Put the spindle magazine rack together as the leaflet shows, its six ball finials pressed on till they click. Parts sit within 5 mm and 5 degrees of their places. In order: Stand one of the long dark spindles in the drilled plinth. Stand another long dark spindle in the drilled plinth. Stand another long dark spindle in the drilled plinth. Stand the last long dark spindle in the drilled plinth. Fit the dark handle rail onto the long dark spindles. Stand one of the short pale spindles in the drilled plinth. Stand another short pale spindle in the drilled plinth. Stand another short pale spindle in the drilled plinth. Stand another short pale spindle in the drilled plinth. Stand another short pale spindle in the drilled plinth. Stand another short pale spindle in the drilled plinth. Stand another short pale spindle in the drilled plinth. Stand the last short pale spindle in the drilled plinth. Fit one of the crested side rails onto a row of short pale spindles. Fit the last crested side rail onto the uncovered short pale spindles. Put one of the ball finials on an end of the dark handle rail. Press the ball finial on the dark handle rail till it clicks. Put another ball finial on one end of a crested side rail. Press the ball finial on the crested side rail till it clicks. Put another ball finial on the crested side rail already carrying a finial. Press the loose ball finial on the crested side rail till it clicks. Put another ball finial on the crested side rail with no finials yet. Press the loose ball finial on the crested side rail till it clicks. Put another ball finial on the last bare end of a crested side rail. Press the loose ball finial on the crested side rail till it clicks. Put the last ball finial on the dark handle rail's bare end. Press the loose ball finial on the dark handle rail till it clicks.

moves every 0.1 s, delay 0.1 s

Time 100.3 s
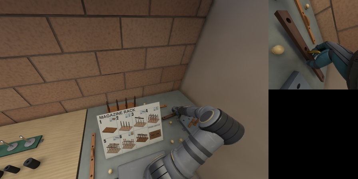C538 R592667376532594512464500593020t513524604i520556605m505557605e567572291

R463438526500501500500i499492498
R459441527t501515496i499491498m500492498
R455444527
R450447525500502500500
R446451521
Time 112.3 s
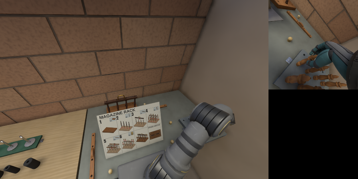C538 R612654349499600505472495596019t513524604i520556605m505556605e561569295

hold
Rt500497501i500497501m500502501
Rt500497500i500496500
Rt500504499i500499500m500499500
Rt500509498i499498499m500495499
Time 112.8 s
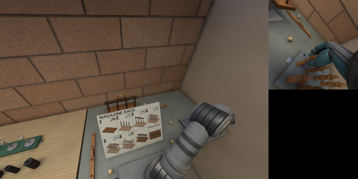C538 R612654349499600505472495596015t513525604i520551605m505555605e561569295

Rt500510498
Rt500499500m500499500
Rt500502500i500497500m500497499
Rt500505498i500496499m500496498
Rt500507498i500497499
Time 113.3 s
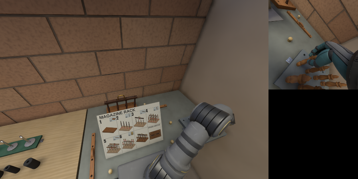C538 R612654349499600505472495596011t513528604i520549605m505553605e561569295

Rt500508498m500496499
Rm500496499
R500493501i500497500
R500482501
R500470501
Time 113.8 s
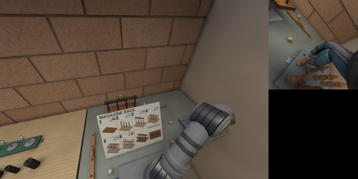C538 R612653349499600505472495596010t513529604i520549605m505553605e561569295

R499463500
R497459502
R492455504
R480454510
R464455518
